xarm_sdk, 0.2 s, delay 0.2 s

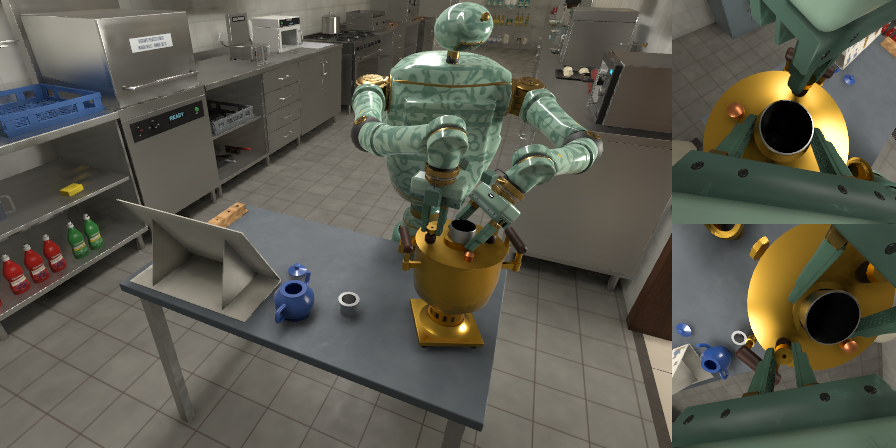R 617 -99 313, 0 -1 -100, 45 89 -1, 23. L 611 -27 292, 17 -61 -77, -96 -27 0, 74. Base. Camera 1390 -265 788, -85 -6 -52, -7 100 0
right.set_servo_cartesian([617.0, -99.2, 313.1, -179.7, 0.3, 153.3])
right.set_gripper_position(177)
left.set_servo_cartesian([610.9, -27.1, 291.9, 180.0, -39.5, -74.6])
left.set_gripper_position(573)
base.move(0.0, 0.0, 0.0)

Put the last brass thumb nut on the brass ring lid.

right.set_servo_cartesian([617.0, -99.5, 313.4, -179.7, 0.2, 118.2])
right.set_gripper_position(109)
left.set_servo_cartesian([610.6, -27.4, 292.2, 179.9, -39.5, -74.6])
left.set_gripper_position(495)
base.move(0.1, 0.1, 0.0)
